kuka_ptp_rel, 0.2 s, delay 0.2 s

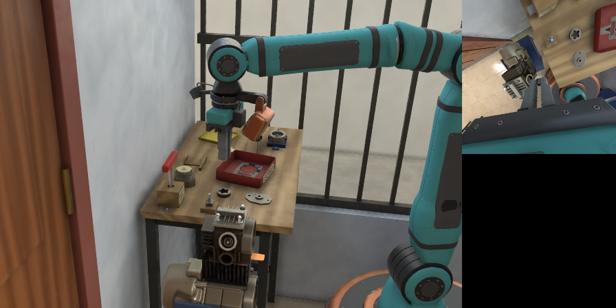R joints -5 -5 101 0 85 -153, 600 45 204, 0 -1 -100, -38 -93 1, 9. Base. Camera 590 1138 712, 0 -91 -42, -100 -1 3

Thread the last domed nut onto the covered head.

PTP_REL {A1 -1.19, A2 0.56, A3 3.10, A4 -0.01, A5 -3.58, A6 -2.43}
GRIP(0.1)
